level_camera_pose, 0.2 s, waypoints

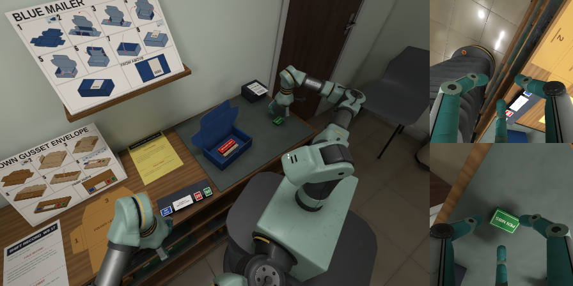R 312 798 849, 0 100 0, -74 0 -67, 68, tips 0 -43 146, 36 20 146, -36 21 146. L -213 681 172, 0 100 0, -100 0 2, 51, tips 0 34 146, 29 -17 146, -29 -17 146. Base. Camera 862, -5 77 64, 100 6 0
R578699462500600500426500433068t500500500i500500500m500500500 L447670293500600500400500502051t500500500i500500500m500500500 B500500500

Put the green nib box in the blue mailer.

R579707463500600500428500430051t500509499i489494498m510494498 L447670293500600500400500502052
